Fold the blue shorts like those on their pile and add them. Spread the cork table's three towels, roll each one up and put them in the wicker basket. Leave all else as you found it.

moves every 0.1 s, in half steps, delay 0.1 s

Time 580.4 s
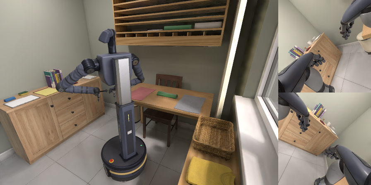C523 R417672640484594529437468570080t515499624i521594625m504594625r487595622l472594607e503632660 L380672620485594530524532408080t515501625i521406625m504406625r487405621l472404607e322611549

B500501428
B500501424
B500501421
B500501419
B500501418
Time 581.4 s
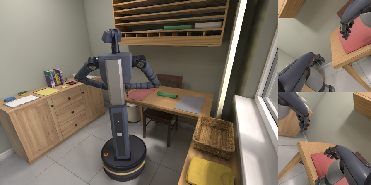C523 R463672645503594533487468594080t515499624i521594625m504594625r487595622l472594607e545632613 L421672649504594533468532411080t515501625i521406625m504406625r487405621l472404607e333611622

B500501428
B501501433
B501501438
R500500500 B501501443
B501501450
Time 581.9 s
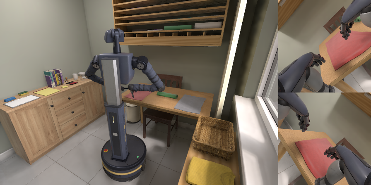C523 R482672638511594531512468594080t515499624i521594625m504594625r487595622l472594607e554632585 L443672653512594531446532422080t515501625i521406625m504406625r487405621l472404607e351611650

B500502457
B500502464
B501502473
L498500500 B501502481
R498500502 B500502488
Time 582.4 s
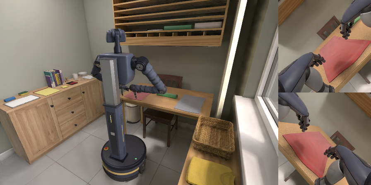C523 R492672632515594529525468591080t515499624i521594625m504594625r487595622l472594607e555632569 L455672653517594529436532430080t515501625i521406625m504406625r487405621l472404607e365611664

hold
hold
hold
hold
hold
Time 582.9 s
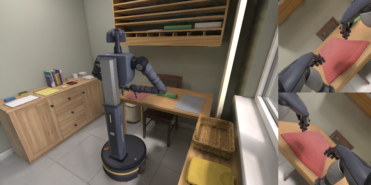C523 R492672632516594529526468591080t515499624i521594625m504594625r487595622l472594607e555632567 L456672653517594528435532431080t515501625i521406625m504406625r487405621l472404607e367611666

hold
R500504498 L500506500 B500500500
R500512498 L500512500
R500524498 L500522500
R502534498 L498532500
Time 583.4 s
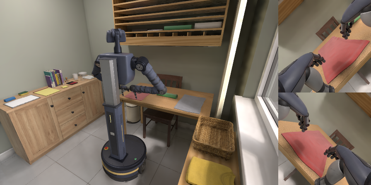C523 R492674631516594529526468591080t515499624i521594625m504594625r487595622l472594607e555632566 L456674653517594528435532431080t515501625i521406625m504406625r487405621l472404607e367611666

R500540496 L498540500498500502500
R500542496498502502500 L498544500
R500540498e496504500 L500542502e510510499
R502536498 L500536500500502500500
R500526498 L500526500
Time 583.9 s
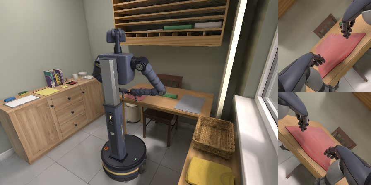C523 R493684631515595528527469591080t515499624i521594625m504594625r487595622l472594607e553633565 L455685653516595528435531431080t515501625i521406625m504406625r487405621l472404607e369614664

R500518498 L498518500498500500500
R500514498 L498514500
R500514500 L500512500
R500514500 L502512500
R500512500 L500512500
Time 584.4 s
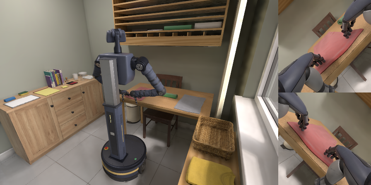C523 R493689630515595528527469591080t515499624i521594625m504594625r487595622l472594607e552634564 L455689653516595527434531431080t515501625i521406625m504406625r487405621l472404607e370616663

L500508500
hold
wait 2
R498500498 L498500498
R496500496498500500500 L496500494
R494500490 L493500488498500502500
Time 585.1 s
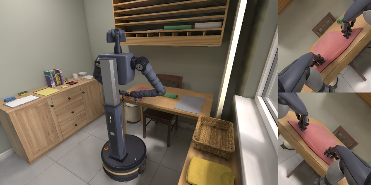C523 R493690630515595528527469591080t515499624i521594625m504594625r487595622l472594607e552634564 L455691653517595527434531431080t515501625i521406625m504405625r487405621l472404607e370617663

R493500486498500502500 L491500484
R491498482498500502500i500499500 L487500481498500502500
R489498479496500502500e498500498 L487498479496500502500i499501501e496498498
R487498479 L487498477e498498500
R487498481496500502500 L487500477496500502500
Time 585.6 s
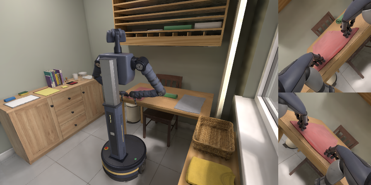C523 R490690626514596526528471592080t515499624i521595625m504595625r487595622l472594607e551635563 L452690649515596525434529431081t515501625i521405625m504405625r487405621l472404607e369617662

R489500481 L489500479i500502500
R491500482i500499500 L491500482
R493500488498500500500 L493500486498500500500m500501500
R496500494 L496498492i501501500
R498500498 Li501500500
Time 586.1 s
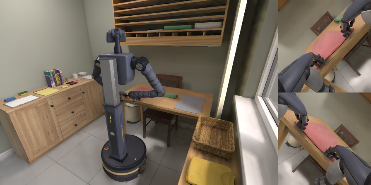C523 R488690622513596524528473592080t515499624i521594625m504595625r487595622l472594607e550635561 L450690643514596523434527430080t515501625i520406626m504405625r487405621l472404607e367617660

Ri500501500
Li500499500
L500500500
R502498500 L500498502
R502488502 L502488504
R504476506502500500500 L504476508502500500500
R507472512 L507472514
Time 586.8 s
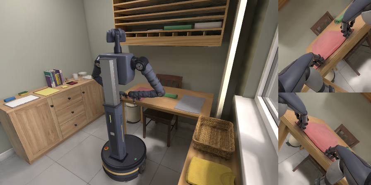C523 R487689621513596523528474592080t515499624i521595625m504595625r487595622l472594607e550635561 L450689643514596523434526430080t515501625i521406626m504406625r487405621l472404607e367617660

R509474516502500498500 L509474516502500500500
R511474521504500498500 L513474519502500498500
R513476525e513492517 L515474525504500498500e505486516
R517478529504500498500 L518478531504500498500e507486518
R522480533 L520482533504500498500e507488516
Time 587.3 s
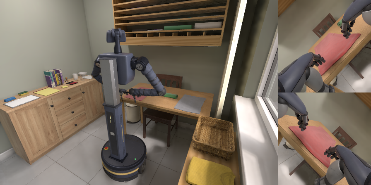C523 R490682626514596526527471592080t515499624i521595625m504595625r487595622l472594607e553634563 L452682648515596525434529431080t515501625i521406626m504406625r487405621l472404607e367614663

R522486537502500498500 L522486537e507488516
R522492541504500498500 L524490539502500498500e511488515
R524496543 L526496543
R526496545 L526498545502500498500
R526498543502500500500 L524498545
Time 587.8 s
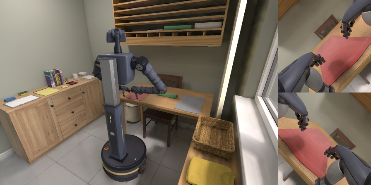C523 R496678637516595528527468591080t515499624i521595625m504595625r487595622l472594607e556631568 L459678659517595527435531431080t515501625i521406626m504406625r487405621l472404607e369611667

R524500541 L522498541502500500500
R520504535e509490520 L520504535e517492513
R518506531 L517508529
R513512523 L513512523
R511514517 L511512517
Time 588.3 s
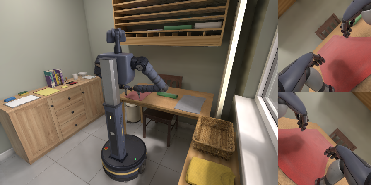C523 R502679647516594529527468591080t515499624i521595625m504595625r487595622l472594607e559628572 L464679669517594528435532432080t515501625i521406626m504406625r487405621l472404607e373609670

R506514510 L506512510
R502512504 L502512504
R500512500 L500512502
R500510500 L500512502
R500506500
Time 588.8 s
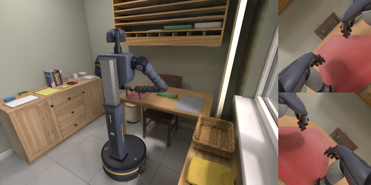C523 R504683650516594529527468591080t515499624i521595625m504595625r487595622l472594607e558628572 L466683672517594528435532432080t515501625i521406626m504406625r487405621l472404607e374610670

hold
hold
R500502500 L502502498
R498502498 L502502494t501500500
R496502492502500498500 L498502492
R493502488t501499500 L495500488502500498500
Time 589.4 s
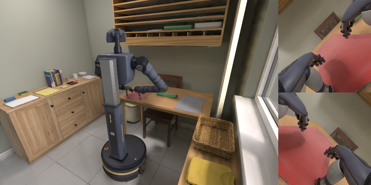C523 R504683650516594529527468591080t514500624i521595625m504595625r487595622l472594607e558628572 L466683672517594528435532431080t513500625i521406626m504406625r487405621l472404607e375611670

R491502484 L493500484t503501500
R491502482502500500500 L491500482
R491502480t502496499 L489500483502500498500t503502499e496502496
R489502481502500498500t502495499 L489500481t502503499
R489502481t502494499 L489500483502500500500t501504499
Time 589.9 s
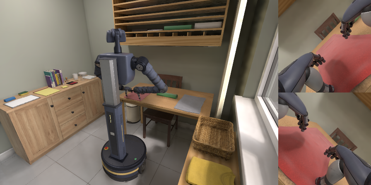C523 R502683646516594530527466590077t514502625i521595625m504595625r487595622l472594607e557630570 L464683668518594530435534432078t515498625i521406626m504406625r487405621l472404607e373611669

R489500481e498502496 L489500485502500500500
R491502482502500500500t502494499e500502498 L491500484t500504500
R493502486t501494500 L493500488t500504500
R495502488t501494500 L496500492502500500500
R496502492500500498500 L496502494
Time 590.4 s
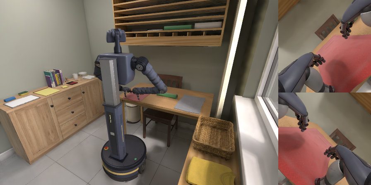C523 R499683643517593532526464590079t515501624i521595625m504595625r487595622l472594607e556630569 L462683664518593531435535432080t516500624i521406626m504406625r487405621l472404607e372613667

Rt501494499 Lt500503500
hold
Rt501494499
Lt500505499
R500504496
R498504494 L496502496500500498500
R496504490502500500500 L494502492502500498500
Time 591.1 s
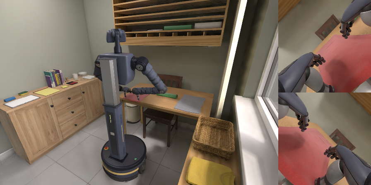C523 R499683642518593532526464590079t515500625i521595625m504595625r487595622l472594607e556631569 L462683663518593531435536433080t515500624i521406626m504406625r487405621l472404607e372613667

R495504488t501493498 L494502490t500505499
R495504488502500498500 L494502490502500498500
R496504490 L496502492
R496502492t501492499 L496500494t500506499
R498494494502500498500 L498494496502500500500
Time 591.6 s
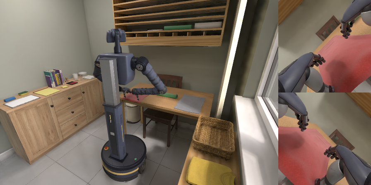C523 R498683640519592533526463589080t515500624i521595625m504595625r487595622l472594607e555632568 L460683661520592533436537433079t515500624i521406626m504406625r487405621l472404607e371614666

R498488494504500498500 L498488496504500498500
R493484488506500498500 L494484490506500496500
R489484481508500496500t500501500 L489484483508500496500t500499501e494502494
R482488469510500494500t499505501 L482488469510500496500t500496501e493508488
R478492459512500493500t499506501 L478492459512500493500e491514480
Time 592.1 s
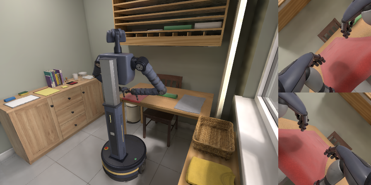C523 R496679637521590538525458587086t516494623i521595625m504595625r487595622l472594607e554632566 L458679658522590537437542435084t515504624i521406626m504406625r487405621l472404607e369614665

R474498455512500493500 L476498457512500493500e491518476
R476504459512500493500 L478502459512500493500e493520476
R483512471510500496500 L483512471510500494500e499520480
R489518483 L489520483
R496516492502500498500 L498514492
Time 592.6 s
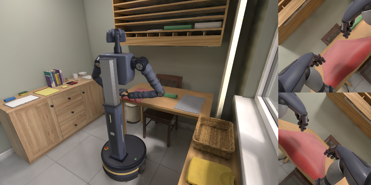C523 R491680627526585547522448583081t515499624i521595625m504594625r487595622l472594607e549636561 L453680649527585546439552440081t515501624i521406626m504406625r487405621l472404607e367618659

L500504498502500500500
hold
hold
R500510502 L500514500
R502524504 L502526500
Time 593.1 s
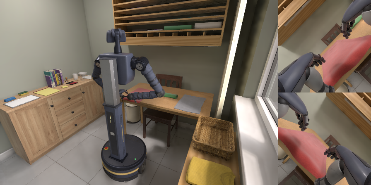C523 R490682626526584547522447582081t515499624i521595625m504595625r487595622l472594607e548636560 L453681648527584547439553440081t515501624i521406626m504406625r487405621l472404607e368620658

R502530506 L502532504
R502530508e495502510 L504530506
R507528512 L507526512
R511522517 L509522518
R513512521 L513514521
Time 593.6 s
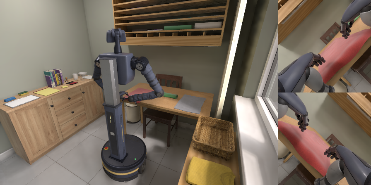C523 R491689629526584547522447582081t515499624i521595625m504594625r487595622l472594607e547637562 L454689650527584546439553440081t515501624i521406626m504406625r487405621l472404607e370622657

R513504521 L513504521
R511498517 L511496517
R509490512 L507488514e503490514
R504480506498500500500 L504480506498500500500
R502474504496500502500 L502474504496500502500
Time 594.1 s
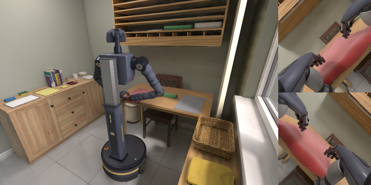C523 R494689633526584547522448582081t515499624i521595625m504594625r487595622l472594607e549636564 L456689655527584546439552440081t515501624i521406626m504406625r487405621l472404607e371621659

R500474502494500504500 L500474502494500504500
R500476502492500504500 L500476504492500504500
R504480508488500507500e515490511 L504482508488500507500
R509484514486500509500e519488515 L507484512484500509500
R511488517482500509500e517486513 L511486517482500509500
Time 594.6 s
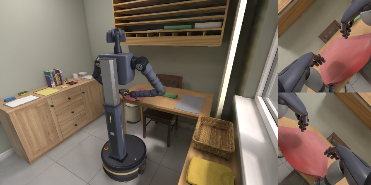C523 R495683635522589540524455586081t515499624i521595625m504594625r487595622l472594607e552634565 L457683656523589539437544436081t515501624i521406626m504406625r487405621l472404607e369617662

R511490517482500509500e515486513 L511490517482500509500
R506494510488500507500 L506494510488500507500
R502498502
hold
hold
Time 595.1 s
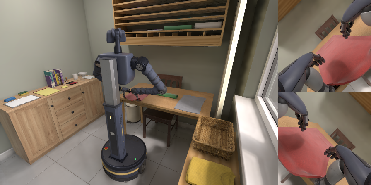C523 R496681637517594530526466590081t515499624i521595625m504594625r487595622l472594607e555631567 L459681658518594530435534432081t515501624i521406626m504406625r487405621l472404607e369613666

hold
hold
R500502498498500502500t500506500i500495500m500495500r500496500l500495502 L498502500498500502500t500495500i500504500m500505500r500505500l500504502
R500506494496500502500 L496504498496500502500
R500506492496500502500t500506500i500495500m500495500r500495500l500495501 L498504498496500502500t500495500m500505500r500505500l500504502
R500504494496500502500t500506500i500495500m500495500r500495500l500496500 L498504498496500502500t500495500i500504500m500505500r500505500l500504501
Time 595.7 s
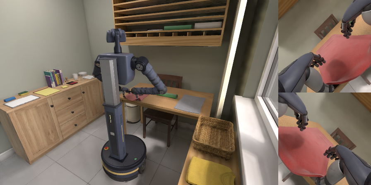C523 R496682636516594529526468591071t515504624i521590625m504590625r487591622l472590609e555631567 L458682658517594528435532431072t515497624i521409626m504410625r487409621l472408608e369613666

R500502496496500504500t500506500i500495500m500495500r500495500l500496500 L498502498496500502500t500495500m500505500r500505500l500505501
R498502498496500504500t500505500i500495500m500495500r500495500l500495500 L496502496496500502500t500495500i500504500m500505500r500505500l500504500
R498502496496500502500t500505500i500495500m500495500r500495500l500495500 L498502496496500502500t500496500i500504500m500505500r500505500l500501499
R500502496494500502500t500505500i500495500m500495500r500495500l500495500 L498502498494500502500t500496500m500505500r500505500l499498499
R500502496494500502500t500504500i500495500m500495500r500495500l500495500 L498502498494500502500t500496500i500504500m500505500r500505500l499497498
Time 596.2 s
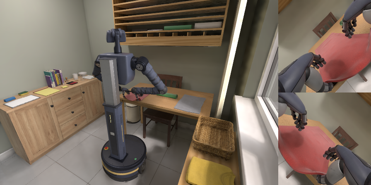C523 R496683635513596525527472592056t515512624i521582625m504583625r487584622l473581609e556631566 L457683657515596524434528430059t515490624i521415626m504418625r487417621l473418611e369612666

R500502498496500502500t500504500i500495500m500495500r500495500l500495500 L496502498496500504500t500496500i500504500m500505500r500505500l499496498
R500502496496500502500t500504500i500495500m500495500r500495500l500495500 L496502496496500504500t500496500i500504500m500505500r500505500l499496498
R500502496496500502500t500504500i500495500m500495500r500495500l500495500 L496502498496500502500t500496500i500505500m500505500r500505500l499492498
R500502496496500502500t500504500i500495500m500495500r500495500l500495500 L498502498496500502500t500496500i500505500m500505500r500505500
R500502494494500502500t500504500i500495500m500495500r500495500l500495500 L498502496494500502500t500496500i500505500m500505500r500505500
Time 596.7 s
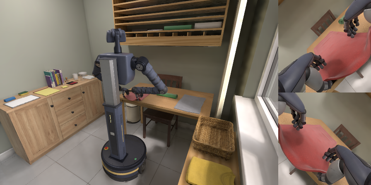C523 R496684634511597521528477593042t515518624i521575625m504575625r487576622l472573609e556631566 L456684656512597520433523429046t515484624i521421626m504425625r488425621l473414610e368611666

R500500494494500502500t500504500i500495500m500495500r500494500l500495500 L498502496494500502500t500496500i500506500m500505500r500505500
R500500496496500502500t500504500i500495500m500495500r500494500l500495500 L496502496496500502500t500496500i500506500m500505500r500505500
R500502496496500502500t500504500i500495500m500495500r500494500l500495500 L496500496496500502500t500496500i500506500m500505500r500505500
R500502496496500504500t500504500i500495500m500495500r500494500l500495500 L496500496496500504500t500496500i500506500m500505500r500505500e503492510
R500502496496500504500t500504500i500495500m500495500r500494500l500495500 L496502498496500504500t500496500i500506500m500505500r500505500
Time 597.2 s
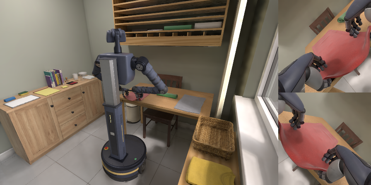C523 R495684632509598517528482594028t515523624i521567625m504567625r487567622l472566609e557630566 L455684655510598516433518428032t515479624i521430626m504433625r488433621l472410609e368610667

R500500496494500502500t500504500i500495500m500495500r500494500l500495500 L498502498494500502500t500496500i500506500m500505500r500505500
R498500496494500502500t500504500i500495500m500495500r500494500l500495500 L498502496494500502500t500496500i500506500m500505500r500505500
R498500496496500502500t499505500i500495500m500495500r500494500l500495500 L496500498496500502500t500496500i500507500m500505500r500505500
R498500496496500502500t499505500i500495500m500495500r500494500l500495500 L496500498496500502500t500496500i500507500m500505500r500505500
R500500494496500502500t500505500i500495500m500495500r500494500l500495500 L496500498496500502500t500495500i500507500m500505500r500505500
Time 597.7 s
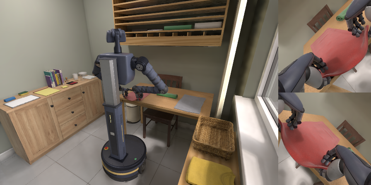C523 R495684631506599512529486595014t515530624i521559625m504559625r487557622l472558609e557630566 L454684654507599512432514428017t515473625i521440626m504441625r488441622l472410609e368609668

R500500496496500502500t500505500i500495500m500495500r500494500l500494500 L498500496496500502500t500495500i500507500m500505500r500505500
R498502496494500502500t500505500i500494500m500494500r500494500l500494500 L498500496496500502500t500496500i500507499m500505500r500505500
R498500496494500504500t500505500i500494500m500494500r500494499 L498500498494500502500t499495500i500508498m500506500r500505500
R500500496t500505500i500494499m500494500 L496500498494500504500t499495500m500506500r500505500
R500500498496500502500t500506499i500494498m500495499 Lt500495500m500505500r500505500
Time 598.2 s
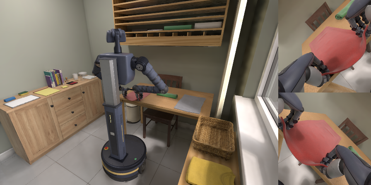C523 R495684630504600508529491595001t515535625i521552626m504551626r487548622l472550609e558630565 L453685654505600507432509427002t515467625i521451625m504450626r488448622l472410609e368608668

R500500498494500502500t500504499i500497499m501497499 L500500500496500502500t500494499r500504500
Rt501510497i500494498m501496498 Lt500493499m500502499
Rt501515495i499491497m501494497 Lt500496499i500501500
Rt502519494i499489496 Lt500491497i499504499m500503498
R500500500 Lt501486495i499508497m501505497
R502498500 L500498500498500500500t501482494i499509496m501506497
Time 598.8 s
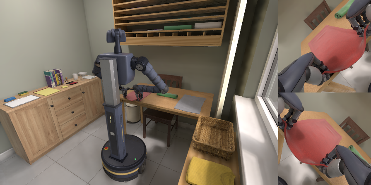C523 R495684629502600505529494595000t515536625i522550626m504550627r487547621l472549609e558629566 L453685654504600505432506427000t515465625i521450626m504452626r488453622l472410609e368607669

R504492502494500504500m500493497e511490511 L500490502492500504500
R506484506486500509500m500493496 L502482508486500509500
R508482508482500509500 L503482512484500509500
R508484510482500509500i497489496 L503486512483500511500
R509486512483500511500 L505488514483500511500
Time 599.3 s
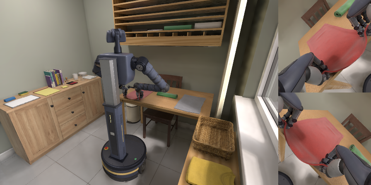C523 R496682630498600497529503596000t515536625i523550626m503550626r487547621l472549609e561627568 L453682655499600497432497427000t515463625i522450625m504452626r488453622l472410609e368604672

R511490513481500511500 L509488518483500511500
R513492517481500511500 L509492520481500511500e519470525
R513494519481500511500 L509494520481500511500
R513498519481500511500 L509498522481500511500
R513500519481500511500 L511500519481500511500i498509497
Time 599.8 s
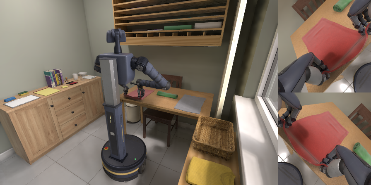C523 R498679633488597480528523593000t515536625i521550626m503549626r487547621l472549609e564623573 L455679658489597479433477429000t515464625i522450625m504452626r488453622l472410609e373597677

R513504517481500511500 L511502519481500511500
R513506517481500511500 L511506519481502511500
R513508517483500511500 L509508520483500511500
R511508517484500509500 L509508520485500511500
R511510517488500507500e501490520 L509510518488500509500
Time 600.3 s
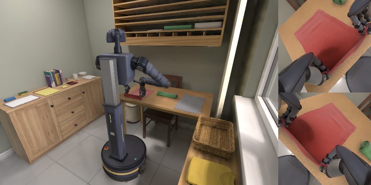C523 R501680638478590463524542587000t515536625i521550626m503549626r487547621l472549609e565620578 L457680663479590462436458435000t515464625i521451625m504453626r488453622l472410609e379593681

R511510515490500504500 L509508516490500504500
R506506510 L504506510494500502500
hold
R500500500500500500500
R500500498
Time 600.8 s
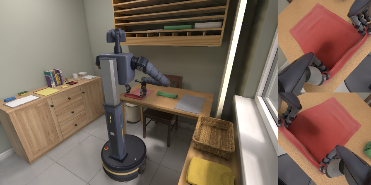C523 R503682641474586456523549584000t515536625i521550626m503549626r487547621l472549609e565619582 L459682666475586455438450439000t515464625i521451625m504453626r488453622l472410609e383592683

hold
hold
R504502506510500496500t502518494i500490496m501495498r500501501l500501500 L504500506508500496500t501484494i500507497m500504498r500499500l500501500
R504502510518500491500t501507497i501501500m501505500r500509502l499507501 L506502510518500491500t501494497i500498500m500494500r499491501l500504501
R504502508521500487500t500492499i500515501m500521502r498523502l498519501 L506502508523500487500t500509499i500481502m500483501r499480501l500509501e490506495
